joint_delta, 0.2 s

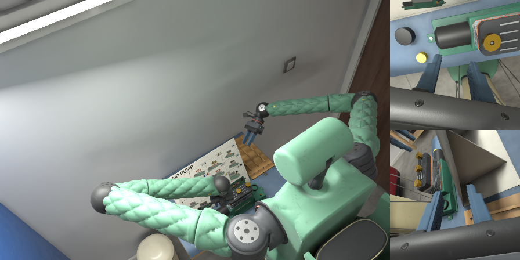R joints 55 59 -80 103 -48 61 -57, 635 -205 203, -30 81 -50, 87 2 -50, 35. L joints 89 40 -127 140 -127 67 -94, 425 116 174, 7 -3 -100, -40 -92 0, 39. Torso joints 898. Base. Camera -205 496 1636, 58 -28 -76, -53 -84 -10

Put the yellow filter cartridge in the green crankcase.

R500500501499501501499500 L456549515515436531572500 B500500500
